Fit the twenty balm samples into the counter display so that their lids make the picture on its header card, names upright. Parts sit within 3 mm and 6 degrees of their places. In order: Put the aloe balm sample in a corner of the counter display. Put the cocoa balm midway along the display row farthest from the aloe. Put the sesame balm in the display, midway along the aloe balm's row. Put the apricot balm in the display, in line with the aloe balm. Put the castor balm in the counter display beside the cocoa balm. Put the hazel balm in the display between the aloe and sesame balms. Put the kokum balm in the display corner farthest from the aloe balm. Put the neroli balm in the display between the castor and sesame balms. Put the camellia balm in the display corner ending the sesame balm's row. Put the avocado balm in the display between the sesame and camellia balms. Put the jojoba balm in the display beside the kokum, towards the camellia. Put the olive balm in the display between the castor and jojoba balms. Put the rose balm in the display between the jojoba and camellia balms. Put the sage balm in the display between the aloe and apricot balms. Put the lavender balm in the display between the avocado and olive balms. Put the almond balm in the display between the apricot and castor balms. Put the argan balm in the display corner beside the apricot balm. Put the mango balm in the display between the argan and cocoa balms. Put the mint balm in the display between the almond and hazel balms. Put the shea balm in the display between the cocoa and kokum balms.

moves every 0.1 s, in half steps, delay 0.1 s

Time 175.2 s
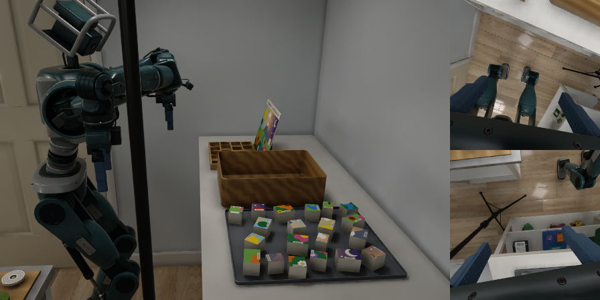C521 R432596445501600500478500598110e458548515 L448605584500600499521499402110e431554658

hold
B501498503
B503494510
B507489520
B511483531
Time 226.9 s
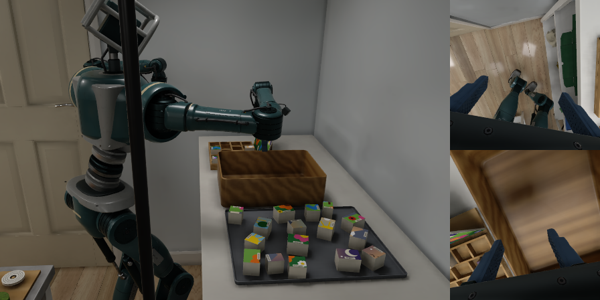C521 R541624576509600500490500401068e531579504 L428615662500600500593500464110e353568672

R556500400497510496500
R556500400498510495500
R556500400498510495500
R557500399498512495500
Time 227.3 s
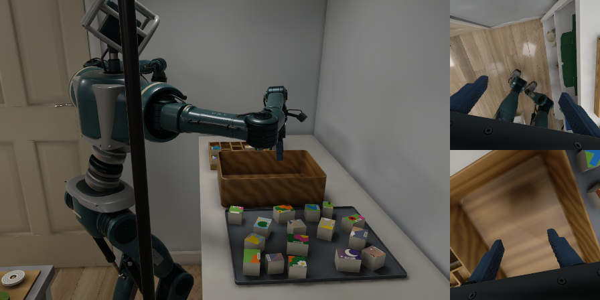C521 R552624555512599498483500402068e526578486 L428615662500600500593500464110e353568672

R557500399498512495500
R557500399498510495500
R556500400498510495500
R556502400498510495500
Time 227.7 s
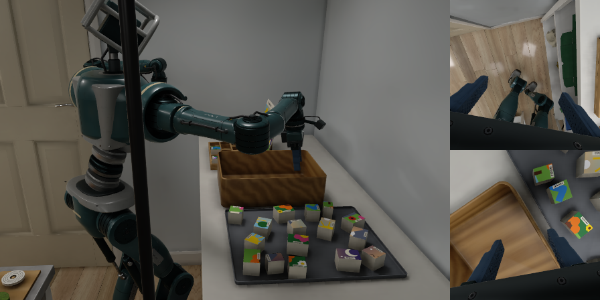C521 R565624533515599496475500403068e519577472 L428615662500600500593500464110e353568672

R556504400498510495500
R555516402498510495500
R554528404498510495500
R554536404498510495500
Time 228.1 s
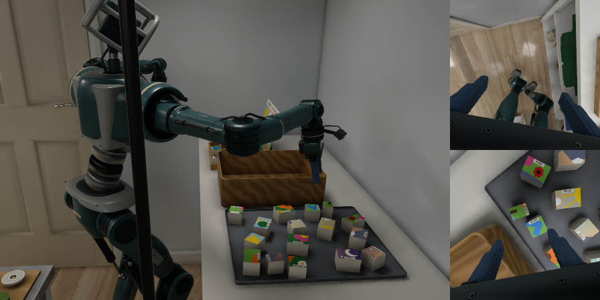C521 R576627513518598494468500405068e512575465 L428615662500600500593500464110e353568672

R553538406498510495500
R553540406498512495500
R551540407496512494500
R549538410496510496500
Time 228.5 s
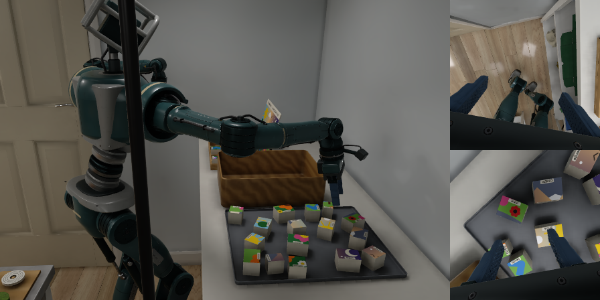C521 R588635492521597491460500408068e510575462 L428615662500600500593500464110e353568672

R548534417497508496500
R537528434499506497500
R528520453499506497500
R513510478499504497500
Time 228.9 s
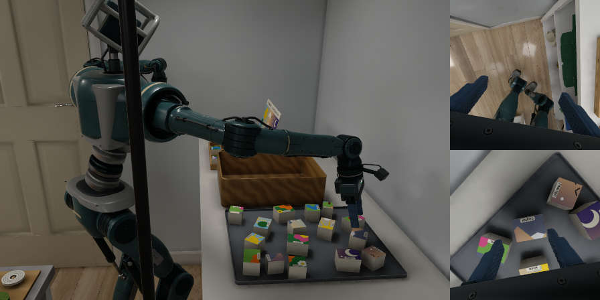C521 R597642475522597489455500411068e512576465 L428615662500600500593500464110e353568672

R505504494
R500500500
hold
R500502500
R500518500
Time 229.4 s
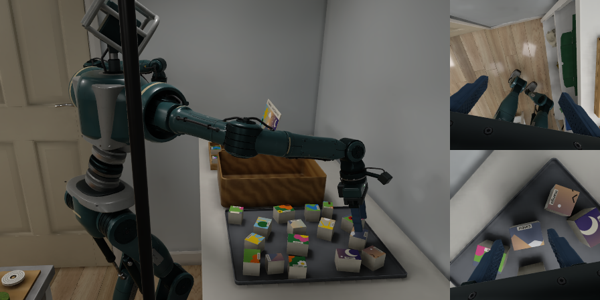C521 R598642474523597488454500411068e513577465 L428615662500600500593500465110e353568672

R498534499
R498542499500502500500
R498538499500502500495
R500528500
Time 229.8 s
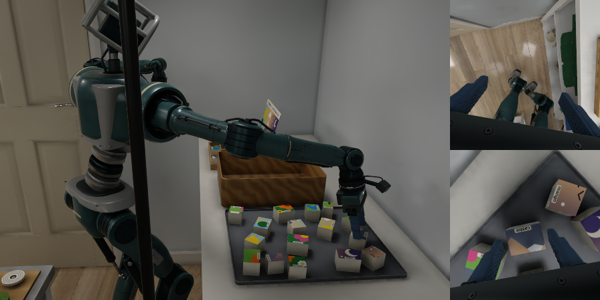C521 R597649474523597488453500412068e513577465 L428615662500600500593500464110e353568672

R500516500
R500508500
hold
hold
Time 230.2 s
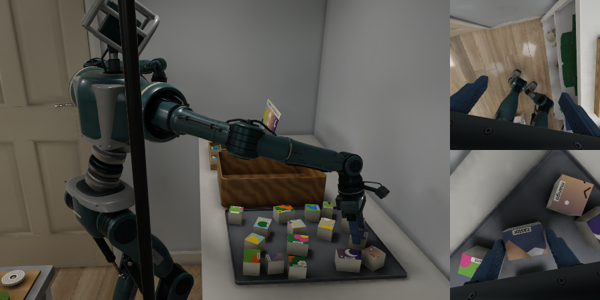C521 R597653474523597488453500412063e514578466 L428615662500600500593500464110e353568672

R500500500500500500490
hold
hold
hold
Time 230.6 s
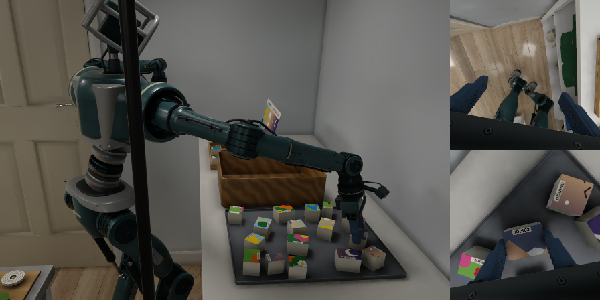C521 R597653474523597488453500412055e514578466 L428615662500600500593500464110e353568672

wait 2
R500474500
R498446504500498500500
R492420516500486500500
R484412537500472500500
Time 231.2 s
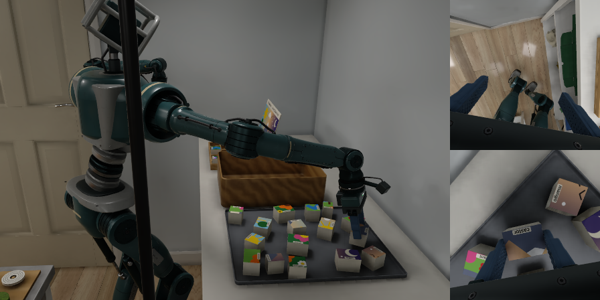C521 R597647474523597488454500411055e513577465 L428615662500600500593500464110e353568672

R471424564500456500500
R459444587500444500500
R454456598500436500500
R451460599500436500500
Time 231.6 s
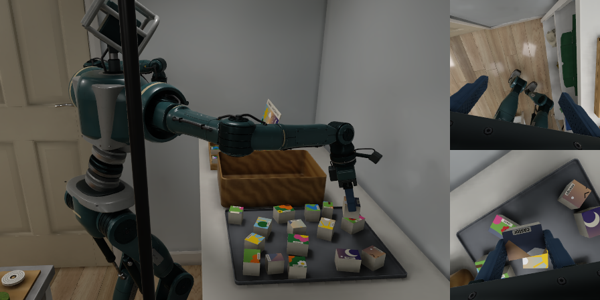C521 R591632487526597495481500402055e508574460 L428615662500600500593500464110e353568672

R449460598501436503500
R447460599501436503500
R444462600502436501500
R442466599500436500500
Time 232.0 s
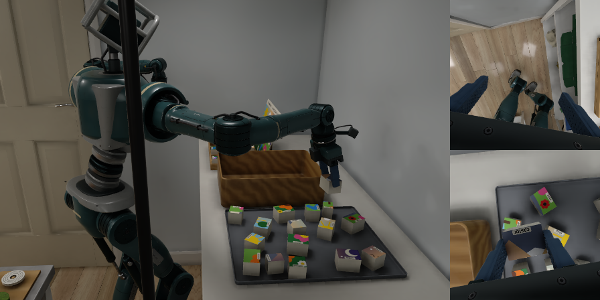C521 R579622510525597508534500406055e507572459 L428615662500600500593500464110e353568672

R441478600499438502500
R441492602501438503500
R439500601502436501500
R439500601500436500500
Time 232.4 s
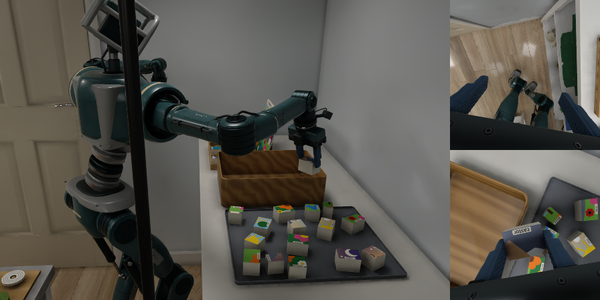C521 R568618528519597517568500427055e510574462 L428615662500600500593500464110e353568672

R439500601500436500500
R439500601502438501500
R440502600501438503500e542512554
R440500600499438502500e546506565
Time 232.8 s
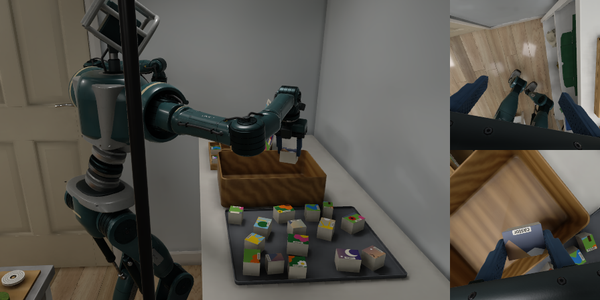C521 R555618549509597524594499465055e517577470 L428615662500600500593500464110e353568672

R441500600500436500500e542508572
R443500601500436500500
R443500601502438501500
R445500602502438501500
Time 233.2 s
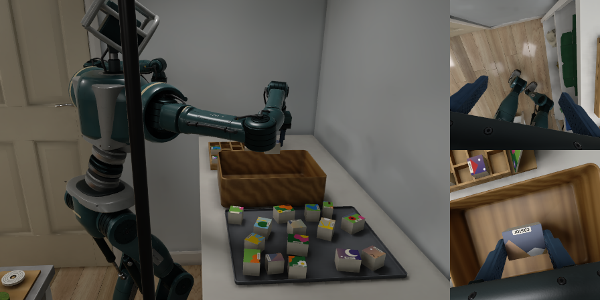C521 R543618571497597525599500512055e526579485 L428615662500600500593500465110e353568672

R449500602500438500500
R451500603500438500500
R453500604500436500500
R456504603500436500500
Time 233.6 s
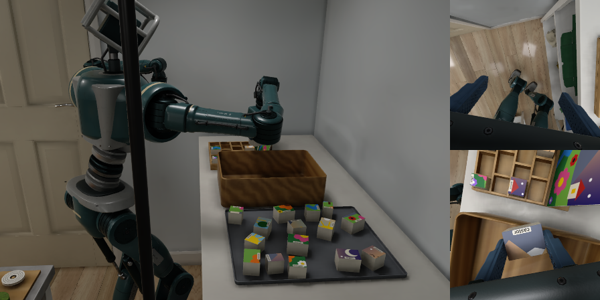C521 R532618592486597521584500555055e532582507 L428615662500600500593500464110e353568672

R460518599500438500500
R466534597502438501500
R469550594503436499500
R474558590501436498500
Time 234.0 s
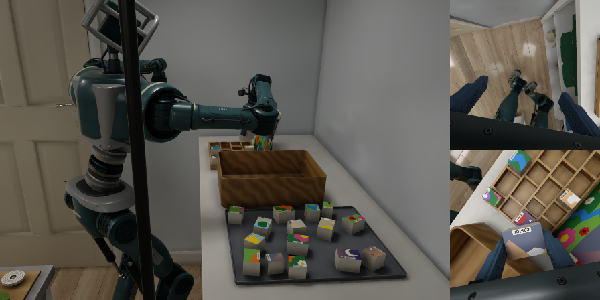C521 R523621613477597512550501586055e530583533 L428615662500600500593500464110e353568672

R478560585501440498500
R482558581500444500500
R489548564500454500500
R494534544501468498500
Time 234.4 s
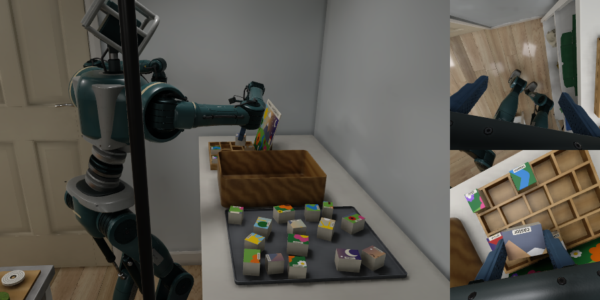C521 R518633632474596502508501600055e521586557 L428615662500600500593500464110e353568672

R498516521503484499500
R501506507
hold
hold
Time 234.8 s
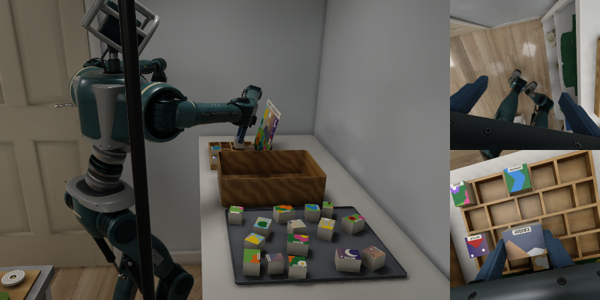C521 R517638638474596498493500600055e515586565 L428615662500600500593500464110e353568672

R500510500
R499520502
R499528502
R499530502
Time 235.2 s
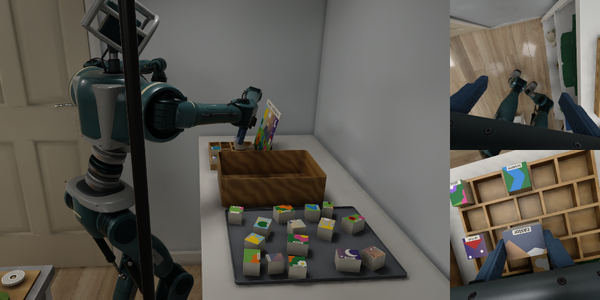C521 R517640638474597498493500600055e514587565 L428615662500600500593500464110e353568672

R500528500
R500524500
R500524500
R500524500
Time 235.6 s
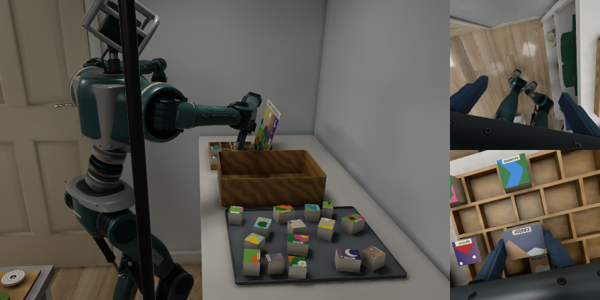C521 R516646638474597498493500600055e513590566 L428615662500600500593500464110e353568672

R501520498
R501512498
R500506500
hold
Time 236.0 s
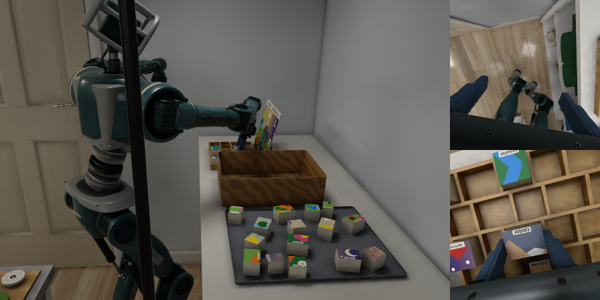C521 R516650638474597499493500600055e513592566 L428615662500600500593500464110e353568672

hold
R500502500498498499509
hold
R500500500500500500500
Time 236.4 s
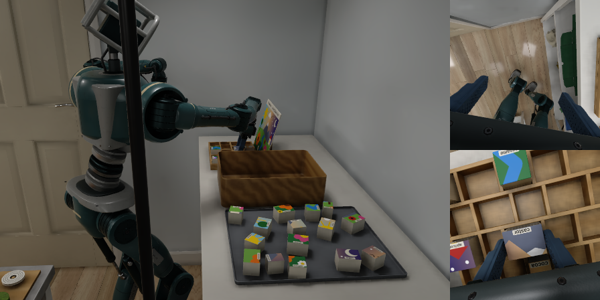C521 R516650638474597498492500600062e513592566 L428615662500600500593500464110e353568672

hold
hold
hold
R501474498
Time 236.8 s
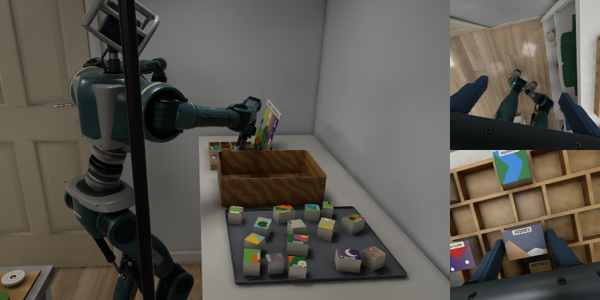C521 R516650638474597498493500600064e513592566 L428615662500600500593500464110e353568672

R503448490
R508430466501502498500
R511430436500504496490
R518434413500504496500
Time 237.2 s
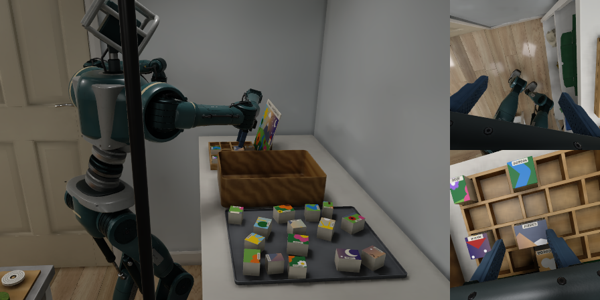C521 R518639633475597499494500600064e517588562 L428616662500600500593500464110e353568672

R521442403500504496500
R520448401499506497500
R521454399499506497500
R523468395500504496500
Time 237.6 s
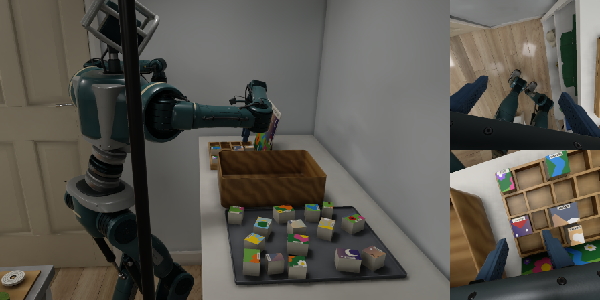C521 R522627613479598500498500600054e528585541 L428615662500600500593500464110e353568672

R523484391500504496500
R523494386497504496500
R523500386497504496500
R524502389499504497500
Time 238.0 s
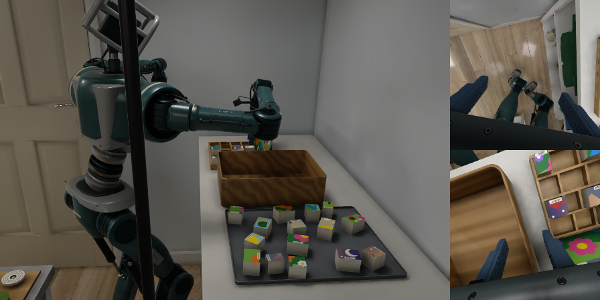C521 R527624590482598500500500600054e532583519 L428615662500600500593500464110e353568672

R524500389499506497500
R525500387497506496500
R522500388498504495500
R524500389500504496500
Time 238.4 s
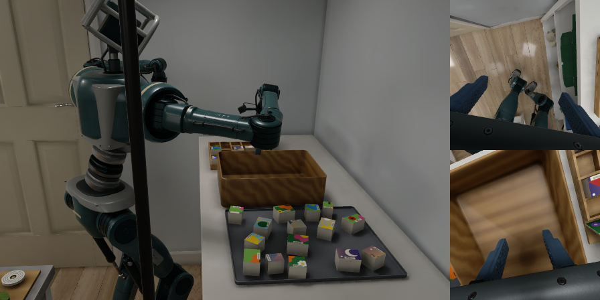C521 R532624564486599501505500600054e527581490 L428615662500600500593500464110e353568672

R524500389500504496500
R524500389497504496500
R524500389497504496500
R524500389498504495500
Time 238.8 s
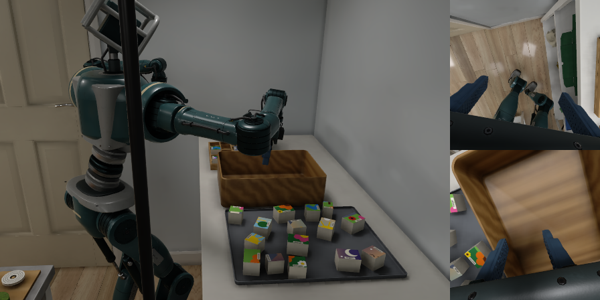C521 R537624540489599501508500600054e517577470 L428615662500600500593500465110e353568672

R522500388498506495500
R522502388
R523508391499504497500e433480442
R525520392498504495500e434488449
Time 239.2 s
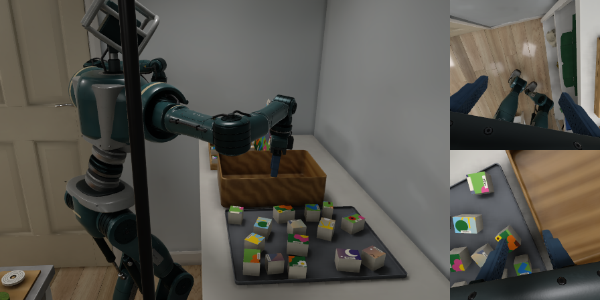C521 R542625517492600501511500599054e502571455 L428615662500600500593500464110e353568672

R524530393498506495500
R521536394498506495500
R521540394498504495500
R523540395498504495500
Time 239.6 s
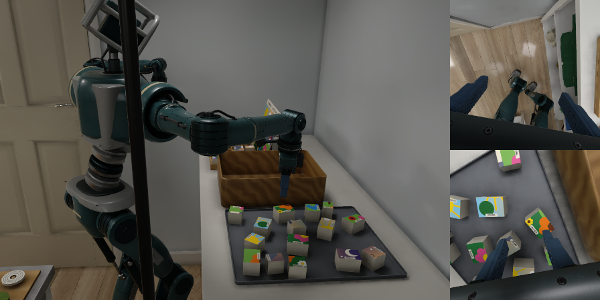C521 R546631497495600501515500599054e493569449 L428615662500600500593500464110e353568672

R522538397498504495500
R520538401498504495500e472498488
R519534407500504496500e482506491
R517526426499504497500
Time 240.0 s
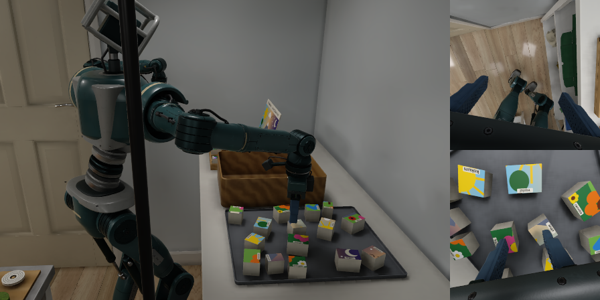C521 R551640473499600501518500598054e484568445 L428615662500600500593500465110e353568672

R512520448
R504512473498502499500
hold
hold
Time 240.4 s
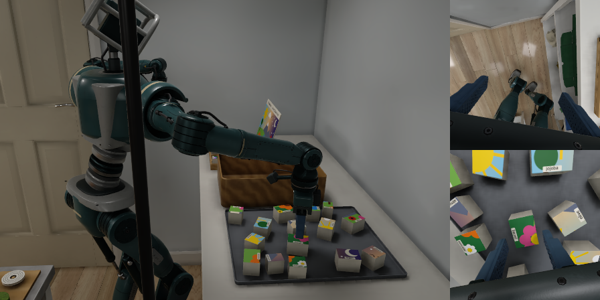C521 R553643466500600500519500598054e484567445 L428616662500600500593500464110e353568672

hold
R500516500
R497534501500502500500
R497542501
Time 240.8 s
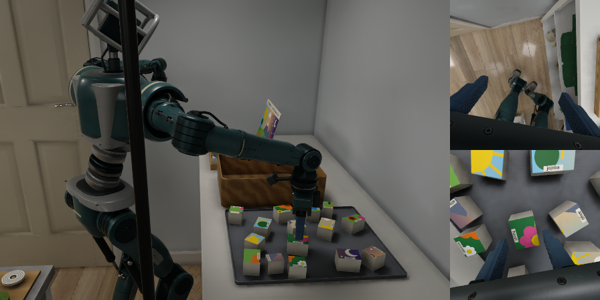C521 R553645466500600500520500598054e484567445 L428615662500600500593500465110e353568672

R499538502500500500495
R500526500
R500516500
R500508500
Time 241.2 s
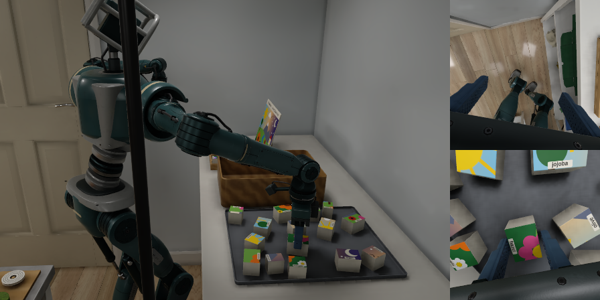C521 R553652466500600500520500598049e486568446 L428615662500600500593500464110e353568672

hold
hold
R500500500500500500490
hold
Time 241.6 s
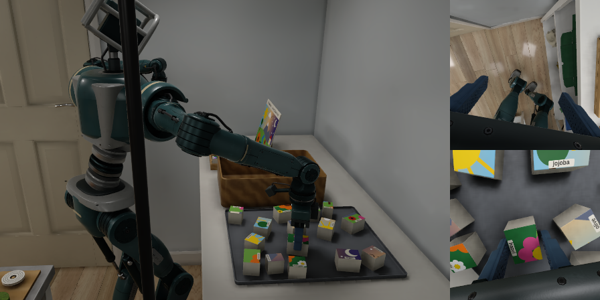C521 R553653466500600500520500598049e486568446 L428615662500600500593500464110e353568672

hold
hold
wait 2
R500474500
R499444502500502500500e481498493
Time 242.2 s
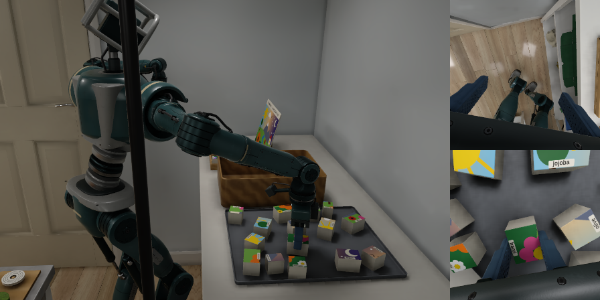C521 R553653466500600500520500598041e486568446 L428615662500600500593500464110e353568672

R497420519500506500500
R496414540500510500500
R492428570500516500500
R488448592500522500500
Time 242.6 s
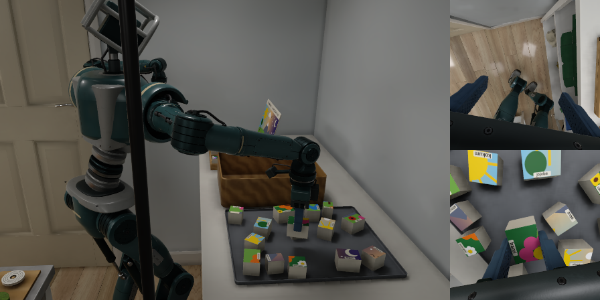C521 R552638470500600500524500597041e483567445 L428615662500600500593500464110e353569672

R483460606500524500500e528506512
R480462608500524500500e530512511
R476462607502524501500e539512517
R473462605503524499500e541510520
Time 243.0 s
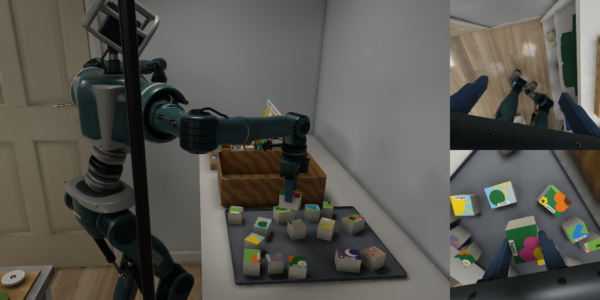C521 R548627494500600499541500591041e490568448 L428615662500600500593500464110e353568672

R468466605500524500500e549516527
R466466604500524500500
R464478605502524501500
R461490606502524501500
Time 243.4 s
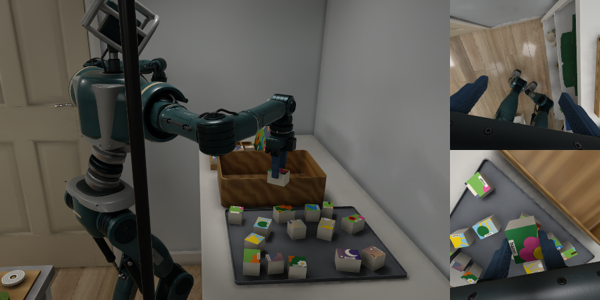C521 R542621513500600499554500584041e498570452 L428615662500600500593500464110e353568672

R458498607502524501500
R456500608502524501500
R454500607502524501500
R453500604500524500500
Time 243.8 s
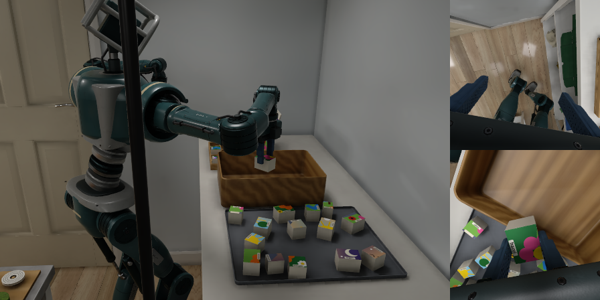C521 R533619535500600500568500573041e512574464 L428615662500600500593500464110e353568672

R451500603500524500500
R449500604503524499500
R449500604503526499500e547514608
R449500602500526500500
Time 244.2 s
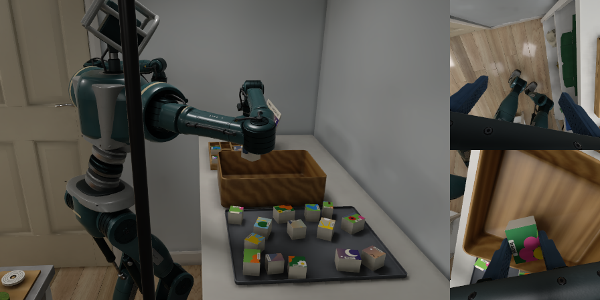C521 R521619560500600500581500559041e527581490 L428615662500600500593500464110e353568672

R449500602500524500500
R449500602502524501500
R449500602502524501500e512488611
R449502602502524501500e502480613
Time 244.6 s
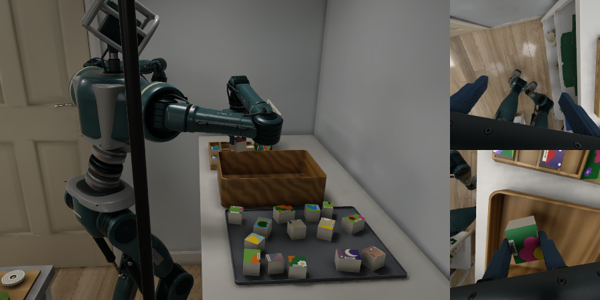C521 R512619579500600499589500546041e532583509 L428615662500600500593500464110e353568672

R450502605502524501500e493488613
R451508603502524501500
R455528596500522500500
R459552587500522500500
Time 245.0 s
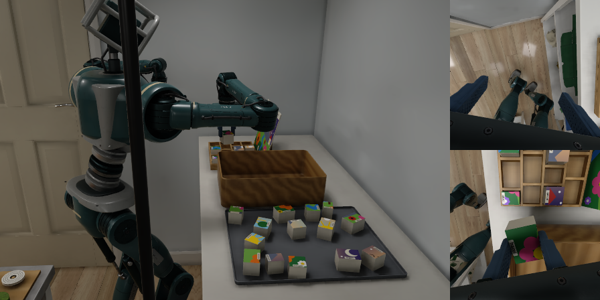C521 R502620601500600500596500529041e531580533 L428616662500600500593500464110e353568672

R465568579502522501500
R472568571503522499500
R480558555503518499500
R486540538502512501500
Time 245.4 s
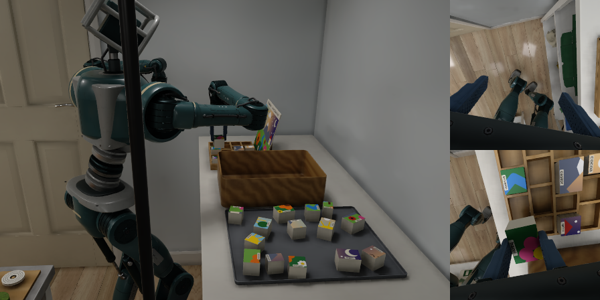C521 R494632618500600499599500513041e524586550 L428615662500600500593500464110e353568672

R493522519
hold
hold
hold
